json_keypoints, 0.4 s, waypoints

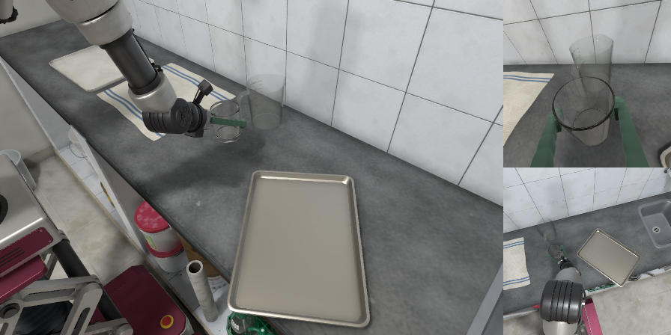R 644 -92 122, 77 27 -58, 34 -94 0, 83. Camera 199 -685 632, 48 54 -69, 71 -70 -6
{"arm": {"points": [551.2, -125.1, 190.9, 626.2, -43.7, 121.5, 661.0, -140.8, 122.0]}}

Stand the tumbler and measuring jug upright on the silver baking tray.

{"arm": {"points": [485.2, -232.3, 188.2, 581.8, -181.8, 119.4, 585.3, -275.6, 119.6]}}
